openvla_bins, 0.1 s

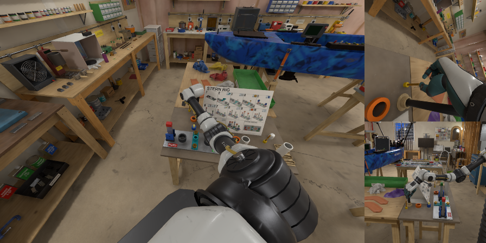R 43 -151 919, 22 39 90, -71 -57 42, 4, tips 16 32 123, 16 59 124, 6 44 73, -10 41 65, -21 39 59. Base. Head -41 47. Camera 1546, 0 -68 -73

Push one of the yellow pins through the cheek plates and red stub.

132 126 131 130 128 120 25 128 128 128 128 128 127 128 128 128 129 128 128 128 128 128 128 128 128 128 128
